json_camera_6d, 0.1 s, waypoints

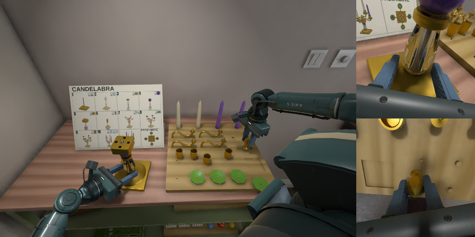R 300 97 679, 1 80 60, -33 -57 76, 26. L -188 197 603, 58 -19 79, 79 37 -48, 54. Base. Head -35 37. Camera 566, 0 -80 -61
{"right": {"position": [0.300, 0.097, 0.679], "rotation": [-0.945, 0.202, -0.256, -0.326, -0.569, 0.755], "gripper": 0.026}, "left": {"position": [-0.188, 0.197, 0.603], "rotation": [0.203, -0.908, -0.367, 0.791, 0.373, -0.485], "gripper": 0.054}, "base": [0.000, 0.000, 0.000], "head": [-0.619, 0.651]}

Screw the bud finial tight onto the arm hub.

{"right": {"position": [0.299, 0.086, 0.672], "rotation": [-0.942, 0.202, -0.267, -0.334, -0.574, 0.748], "gripper": 0.001}, "left": {"position": [-0.188, 0.202, 0.606], "rotation": [0.210, -0.913, -0.349, 0.791, 0.369, -0.487], "gripper": 0.054}, "base": [0.000, 0.000, 0.000], "head": [-0.610, 0.653]}
